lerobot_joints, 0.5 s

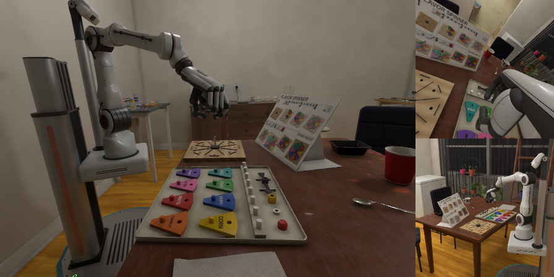R joints 49 -10 116 1 45 -31, 430 -348 208, 0 2 -100, 80 -60 -1, 10, tips 24 44 154, 25 90 156, 9 62 106, -14 57 94, -30 55 84. Torso joints 353. Base. Camera 214 -1045 336, 27 93 -26, 96 -29 -4
{"j1.pos": 49.0, "j2.pos": -9.8, "j3.pos": 116.3, "j4.pos": 0.7, "j5.pos": 44.9, "j6.pos": -31.0, "grip.pos": 8, "thumb_x.pos": 24.1, "thumb_y.pos": 44.0, "thumb_z.pos": 154.4, "index_x.pos": 24.9, "index_y.pos": 89.7, "index_z.pos": 156.4, "middle_x.pos": 8.9, "middle_y.pos": 61.5, "middle_z.pos": 105.6, "ring_x.pos": -14.1, "ring_y.pos": 57.0, "ring_z.pos": 93.7, "little_x.pos": -30.3, "little_y.pos": 55.2, "little_z.pos": 84.4, "t1.pos": 353.4, "forward.pos": 0.0, "left.pos": 0.0, "turn_left.pos": 0.0}

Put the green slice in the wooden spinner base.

{"j1.pos": 54.8, "j2.pos": -2.6, "j3.pos": 113.6, "j4.pos": 3.7, "j5.pos": 39.2, "j6.pos": -31.0, "grip.pos": 7, "thumb_x.pos": 24.0, "thumb_y.pos": 43.7, "thumb_z.pos": 154.8, "index_x.pos": 24.8, "index_y.pos": 89.8, "index_z.pos": 156.4, "middle_x.pos": 8.9, "middle_y.pos": 61.6, "middle_z.pos": 105.8, "ring_x.pos": -14.1, "ring_y.pos": 57.1, "ring_z.pos": 93.4, "little_x.pos": -29.4, "little_y.pos": 55.3, "little_z.pos": 84.8, "t1.pos": 353.4, "forward.pos": 0.0, "left.pos": 0.0, "turn_left.pos": 0.0}
